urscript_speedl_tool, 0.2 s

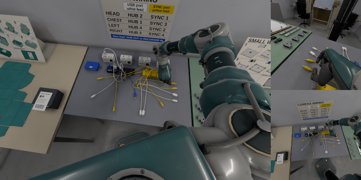R 233 694 385, 45 89 -5, -10 0 -99, 8, tips 18 30 106, 18 64 108, 6 43 74, -10 40 66, -21 39 59. Base. Head -18 65. Camera 741, 0 91 41, 100 0 0

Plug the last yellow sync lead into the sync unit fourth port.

speedl(in_tool([-0.008, 0.005, 0.040, 0.04, 0.03, -0.04]), a=5)
rq_move(231)
set_thumb([0.000, 0.000, 0.000])
set_index([0.000, 0.000, 0.000])
set_middle([0.000, 0.000, 0.000])
set_ring([0.000, 0.000, 0.000])
set_little([0.000, 0.000, 0.000])
set_base([0.000, 0.000, 0.00])
set_head([0.00, 0.00])
